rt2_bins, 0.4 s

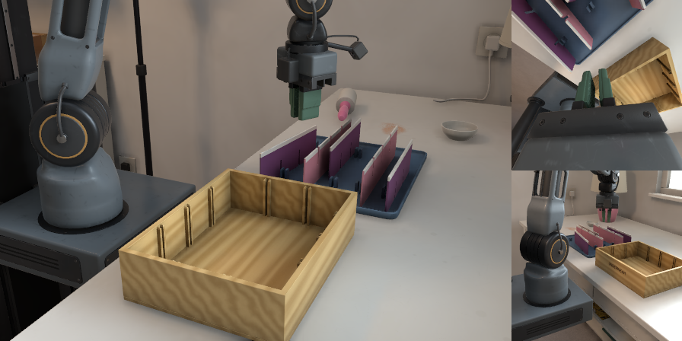R 411 182 171, 0 1 -100, 86 -51 0, 11. Base. Camera 716 -677 440, -39 84 -39, 91 42 0

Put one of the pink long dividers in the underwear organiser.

0 128 196 111 129 127 184 226 128 128 128
